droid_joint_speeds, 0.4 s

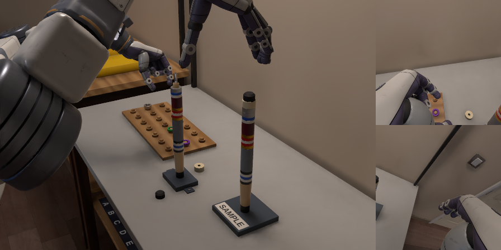R joints 127 39 -83 86 -90 97 -133, 556 -188 1226, 0 0 -100, 100 0 0, 96, tips 15 -12 123, 21 106 124, 4 106 125, -13 107 122, -28 104 102. L joints 83 85 -68 123 72 -64 80, 518 336 994, 24 -44 -87, -88 -47 0, 26, tips 15 -18 124, 15 -75 125, 6 -43 73, -10 -40 63, -21 -40 58. Torso joints 581. Base. Camera 386 -806 1424, 16 88 -44, 98 -19 -3

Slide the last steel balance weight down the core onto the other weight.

[0.00, 0.00, 0.00, 0.00, 0.00, 0.00, 0.00, 0.00, 0.000, 0.000, 0.000, 0.000, 0.000, 0.000, 0.000, 0.000, 0.000, 0.000, 0.000, 0.000, 0.000, 0.000, 0.000, -0.26, 0.35, -0.14, -0.34, 0.26, 0.55, -0.60, 0.73, 0.000, 0.000, 0.000, 0.000, 0.000, 0.000, 0.000, 0.000, 0.000, 0.000, 0.001, 0.007, 0.000, 0.000, 0.000, 0.000, 0.000, 0.000, 0.000]
